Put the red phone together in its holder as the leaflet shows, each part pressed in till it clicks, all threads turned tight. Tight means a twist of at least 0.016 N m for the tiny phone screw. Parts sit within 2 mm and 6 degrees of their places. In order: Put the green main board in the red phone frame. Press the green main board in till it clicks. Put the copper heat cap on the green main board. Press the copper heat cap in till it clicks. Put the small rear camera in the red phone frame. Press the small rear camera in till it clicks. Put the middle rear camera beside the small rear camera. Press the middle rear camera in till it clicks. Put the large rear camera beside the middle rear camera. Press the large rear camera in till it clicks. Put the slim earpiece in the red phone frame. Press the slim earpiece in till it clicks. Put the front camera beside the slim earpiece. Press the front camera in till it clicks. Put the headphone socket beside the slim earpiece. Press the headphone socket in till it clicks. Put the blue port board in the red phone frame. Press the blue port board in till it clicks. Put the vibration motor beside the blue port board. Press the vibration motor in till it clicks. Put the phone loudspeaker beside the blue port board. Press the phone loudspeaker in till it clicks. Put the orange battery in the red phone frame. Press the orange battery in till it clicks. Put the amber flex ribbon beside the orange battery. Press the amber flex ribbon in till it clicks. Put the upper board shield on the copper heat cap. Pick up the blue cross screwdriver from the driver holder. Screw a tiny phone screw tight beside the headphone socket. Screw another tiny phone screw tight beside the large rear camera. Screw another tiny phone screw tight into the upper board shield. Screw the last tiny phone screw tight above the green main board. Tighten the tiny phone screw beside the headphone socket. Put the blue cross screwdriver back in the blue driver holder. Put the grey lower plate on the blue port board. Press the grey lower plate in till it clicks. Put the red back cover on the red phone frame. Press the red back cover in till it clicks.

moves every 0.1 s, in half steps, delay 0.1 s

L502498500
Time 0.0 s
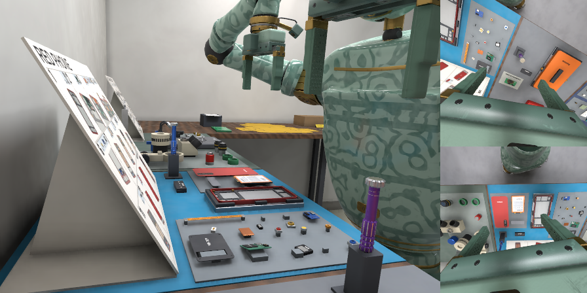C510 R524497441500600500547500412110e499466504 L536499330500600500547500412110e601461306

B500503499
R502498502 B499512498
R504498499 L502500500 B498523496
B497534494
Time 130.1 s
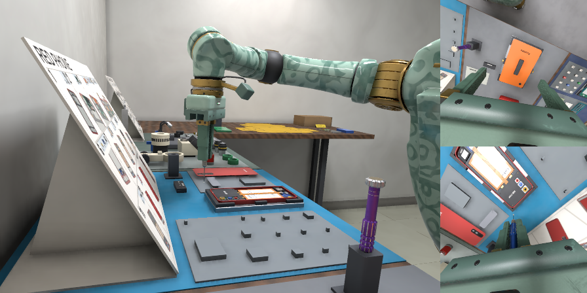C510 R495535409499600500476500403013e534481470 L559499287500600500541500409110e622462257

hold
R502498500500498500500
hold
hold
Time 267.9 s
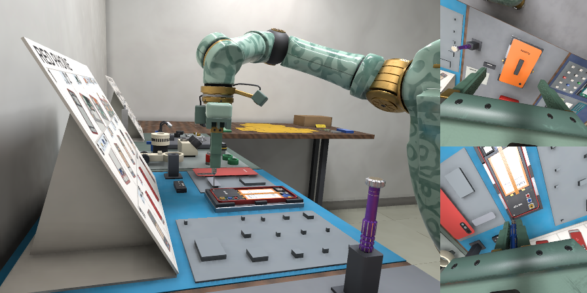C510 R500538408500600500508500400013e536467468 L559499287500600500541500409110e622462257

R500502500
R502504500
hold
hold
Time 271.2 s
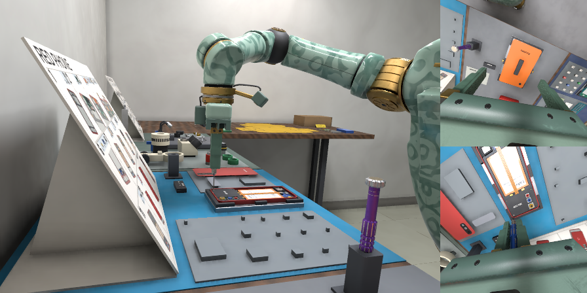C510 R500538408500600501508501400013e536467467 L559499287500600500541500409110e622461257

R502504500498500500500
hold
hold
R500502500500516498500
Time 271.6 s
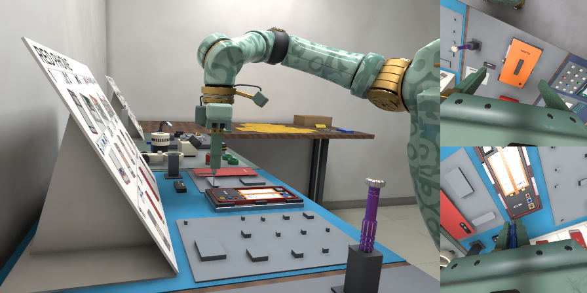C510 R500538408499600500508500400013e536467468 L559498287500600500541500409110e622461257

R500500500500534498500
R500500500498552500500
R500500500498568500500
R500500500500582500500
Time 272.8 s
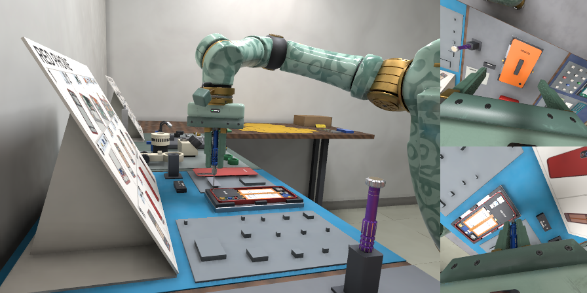C510 R499538408500600499402500518013e535471469 L559498287500600500541500409110e622461257

R500510502502610500500
R500510502500610500500
R500510502500610500500
R500510502502608500500e498508500
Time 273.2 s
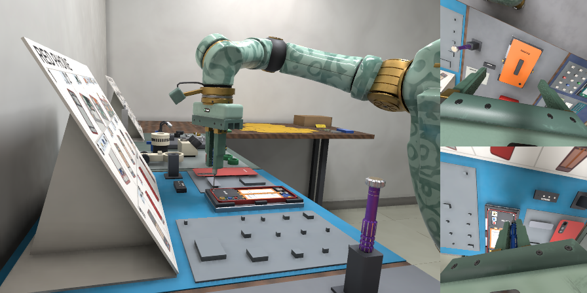C510 R499538408500600499447501585013e535472469 L559498287500600500541500409110e622462257

R500510502502608500500e498506498
R500510502502610500500e498508500
R500510502500610500500
R500510502500610500500
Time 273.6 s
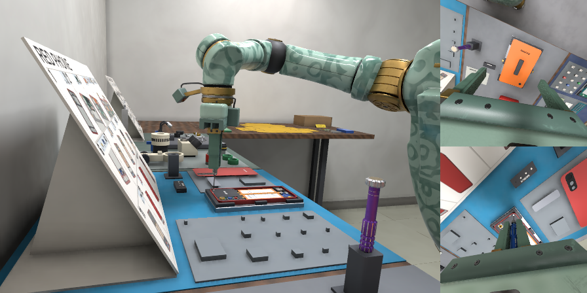C510 R499538408500600500525500597013e535474469 L559499287500600500541500409110e622462257

R500510502502610500500
R500510502502610500500
R500510502500610500500
R501510504500610500500e501508504
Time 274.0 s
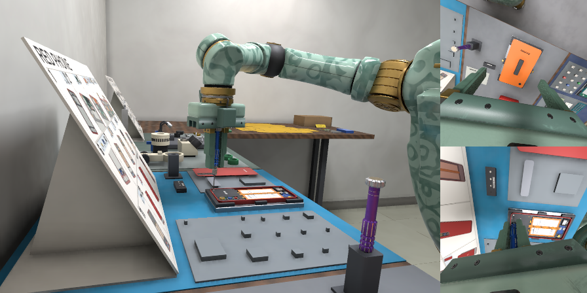C510 R499538408499600500588500547013e534476470 L559498287500600500541500409110e622462257

R500510502500608500500
R500510502500610498500
R500510502500602498500
R500510502500564500500
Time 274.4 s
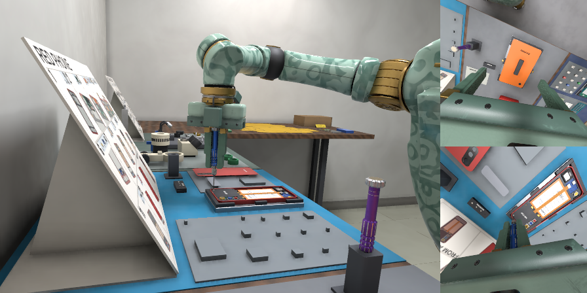C510 R499538408500600499595500469013e534478470 L559499287500600500541500409110e622461257

R500510502502524500500
hold
hold
R500498502
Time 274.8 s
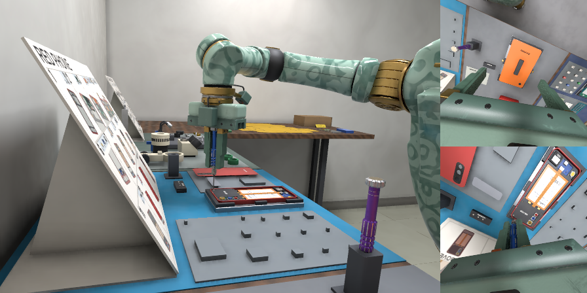C510 R499538408500600500587500451013e534479470 L559498287500600500541500409110e622461257

R499486504500496500500
R486480514500476500500
R472482526500450500500
R456490541500428500500
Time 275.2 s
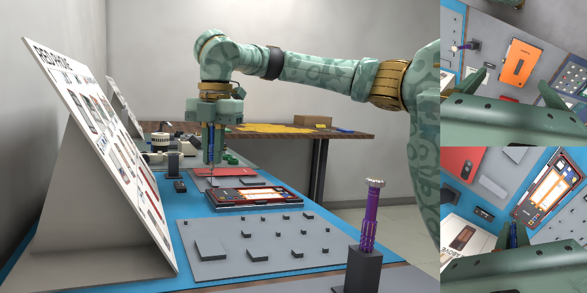C510 R497536410500600500592500462013e535478471 L559498287500600500541500409110e622461257

R445496551500414502500
R441502553500408502500
R441506553500408502500e500494498
R450510546500420502500e497494494
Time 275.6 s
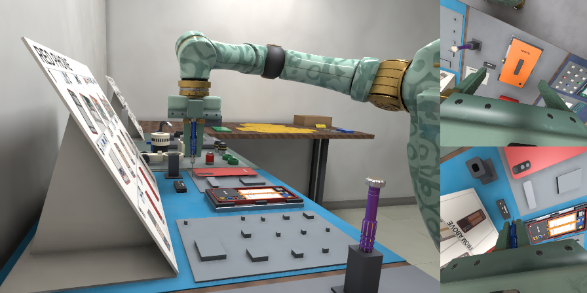C510 R485536421500600500597500524013e535477472 L559498287500600500541500409110e622461257

R461512536500438502500
R479508519500464502500
hold
hold
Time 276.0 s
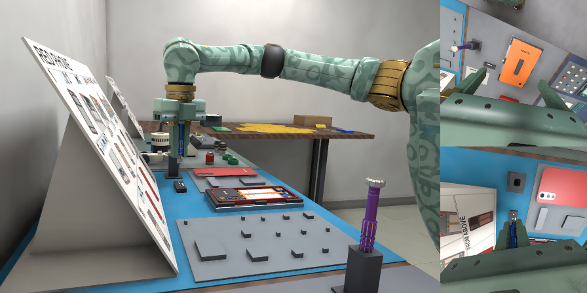C510 R479538427500600500581500559013e535476471 L558498287500600500541500409110e622462257

R502498500
hold
R502506500
R502512498
R500512500
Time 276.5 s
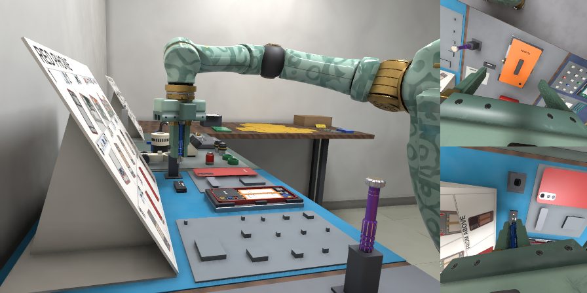C510 R479538427500600500581500559013e535477471 L559498287500600500541500409110e622462257

R500508500
R502504500
R502502500
R500496500
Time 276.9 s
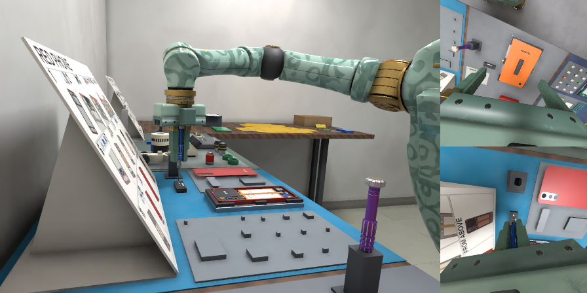C510 R479541427500600500581500559013e535478471 L559498287500600500541500409110e622462257

R500492500
R502486500
R502482502
R502486502
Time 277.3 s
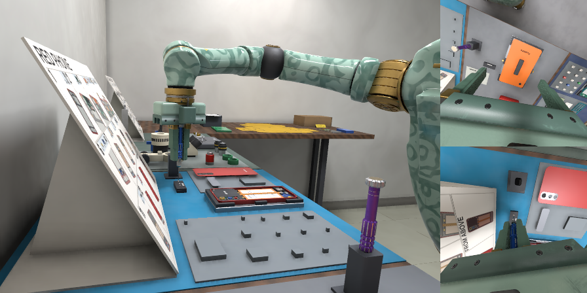C510 R479539427500600500581500559013e535477471 L558499287500600500541500409110e622462257

hold
hold
R505498493500476500500
R512494484500448500500
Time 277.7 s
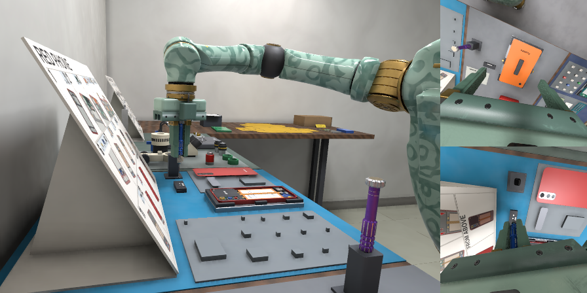C510 R479538427500600500581500559013e535476471 L558499287500600500541500409110e622462257

R517492477500424500500
R520492475500408500500
R522494474500402500500
R522494472500402500500
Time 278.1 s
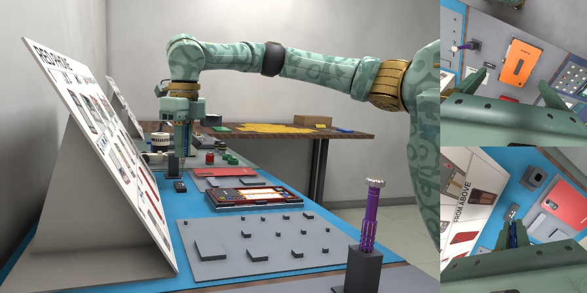C510 R482537422500600500541500591013e535475470 L558499287500600500541500409110e622462257

R522494472500402498500
R522494472500400498500e501484492
R522496472498400500500e501482492
R522496472498402500500
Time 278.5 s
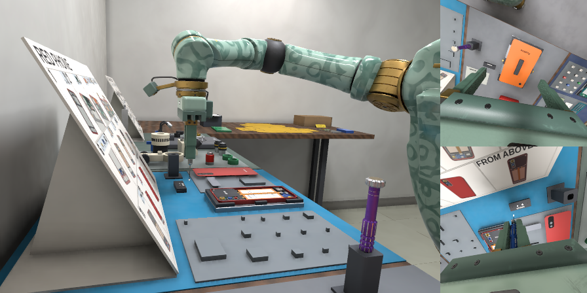C510 R486536416500600501468500595013e534473468 L558499287500600500541500409110e622462257

R522496474500402500500
R522496472500400500500
R522496472500400500500
R520496473498400500500
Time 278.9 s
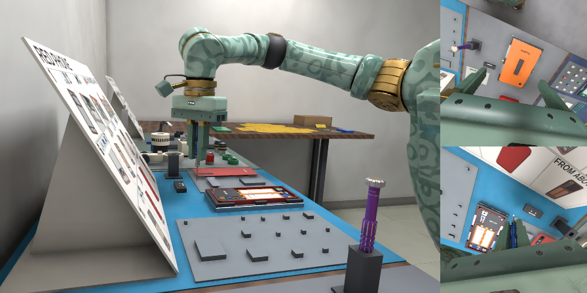C510 R491535410500600500412500548013e534470466 L558499287500600500541500409110e622461257

R522498474498400498500
R522498472500402498500
R522498472500402500500
R520498473500400500500
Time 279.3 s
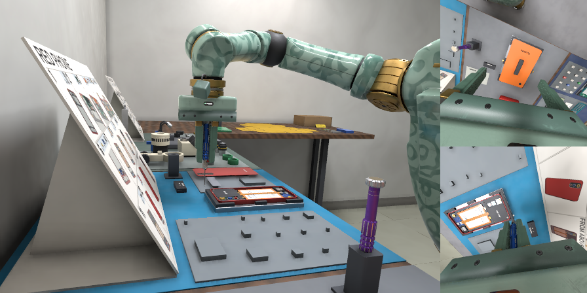C510 R495535404501600500403500476013e533469464 L558499287500600500541500409110e622461257

R520498475498400500500
R522500474498400500500e496488484
R522500472500400500500e495488481
R522500472500404500500e499490478
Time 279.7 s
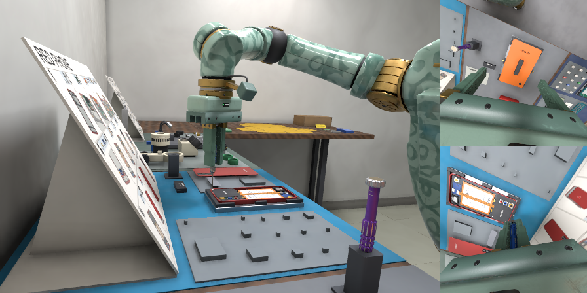C510 R499535398500600500446500416013e533467461 L558499287500600500541500409110e622461257

R519502479500418500500
R514500484500436500500
R509498491500464500500
hold
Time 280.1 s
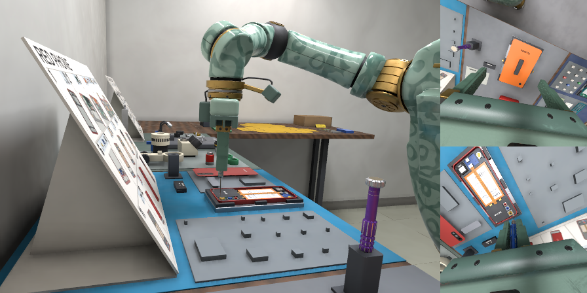C510 R503535393500600500504500400013e532465457 L558499287500600500541500409110e622462257

hold
hold
R500506502500500500500
R500512502
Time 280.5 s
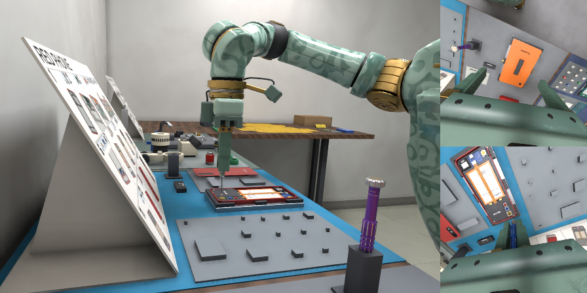C510 R503536393500600500509500400013e532465457 L558499287500600500541500409110e622462257

R500512502
R500508502
hold
R502500500
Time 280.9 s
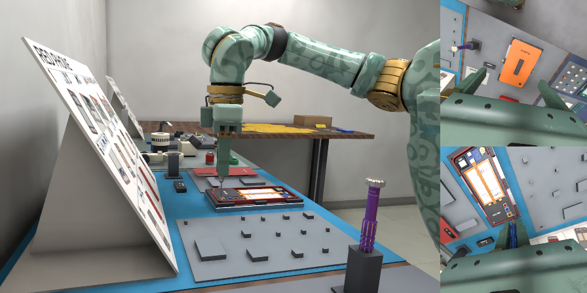C510 R503538393500600500510500400013e532466457 L559498287500600500541500409110e622462257

hold
R502500498
hold
R502500500
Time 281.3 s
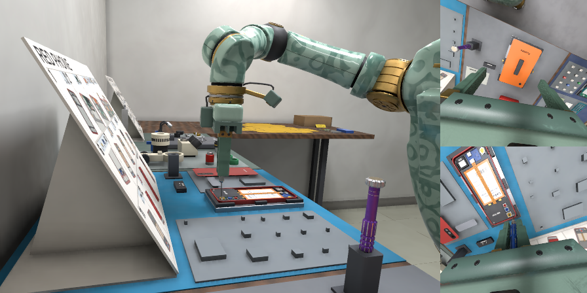C510 R503538393500600500510500400013e532466456 L559499287500600500541500409110e622462257

R502500502
R501502504
R500500502
hold
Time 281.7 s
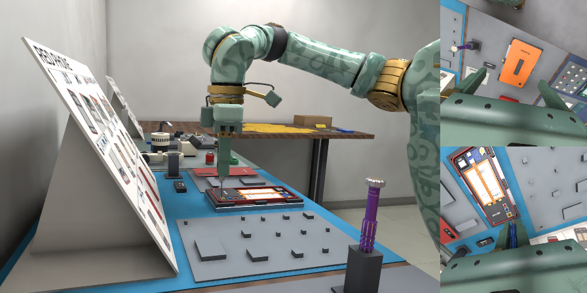C510 R503538393500600500510500400013e532466457 L559499287500600500541500409110e622462257

R500500500500500500500
R500502500
R502500500
hold
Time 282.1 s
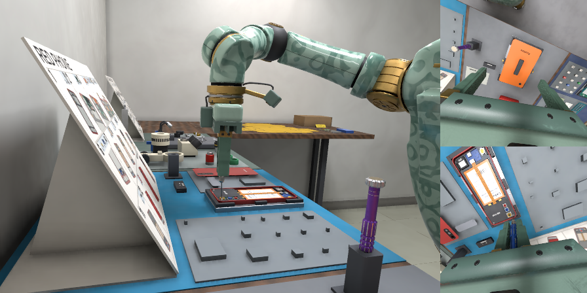C510 R503538393500600500509500400013e532466457 L559498287500600500541500409110e622462257

hold
R502502502
R500500502
hold
R498500500
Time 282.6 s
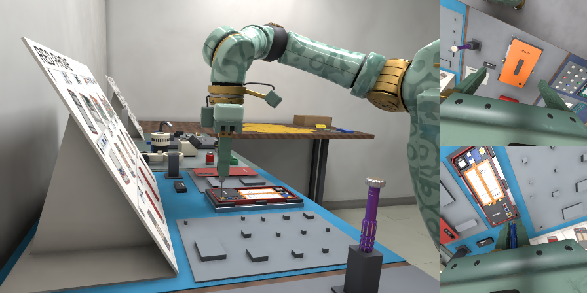C510 R503538393500600500510500400013e532466457 L559499287500600500541500409110e622462257

R500502500
hold
R502500500
hold
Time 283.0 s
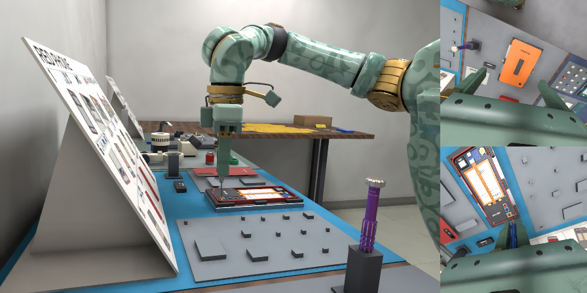C510 R503538393500600500509500400013e532466457 L559499287500600500541500409110e622462257

R504502501
hold
R500500502
R498500500
R498502500
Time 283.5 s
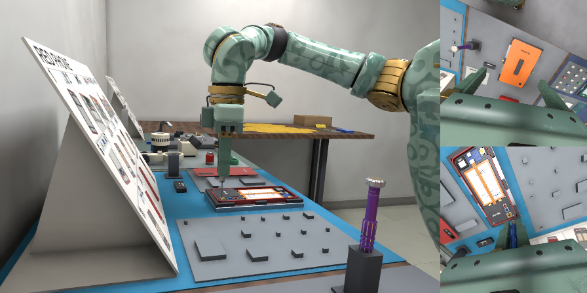C510 R503538393500600500510500400013e532466457 L559499287500600500541500409110e622462257

R500502500
R502502500
hold
hold
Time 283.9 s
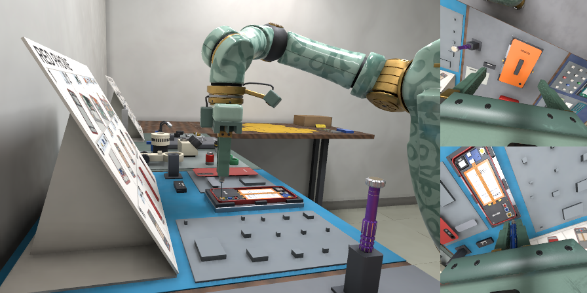C510 R503538393500600500509500400013e532466457 L559498287500600500541500409110e622462257

hold
hold
R500504500
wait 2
R502500500
R502498500
R500500502
hold
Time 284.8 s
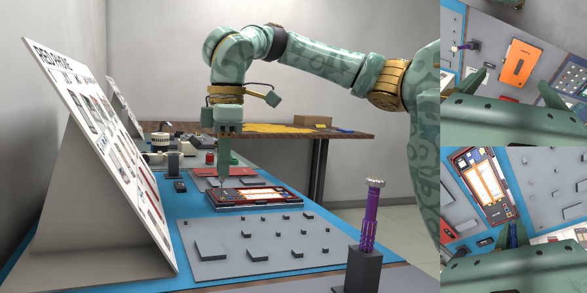C510 R503538393500600500509500400013e532466457 L558499287500600500541500409110e622462257

hold
R500498500
R502500498
hold
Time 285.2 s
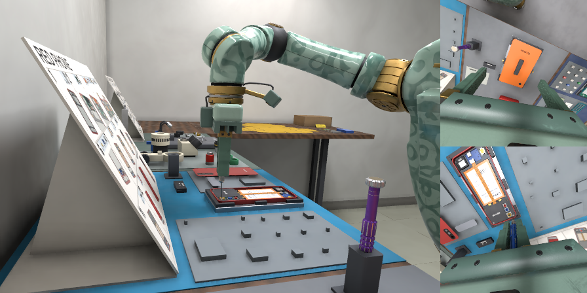C510 R503538393500600500509500400013e532467457 L559499287500600500541500409110e622462257

hold
R502498502
R500500502
hold
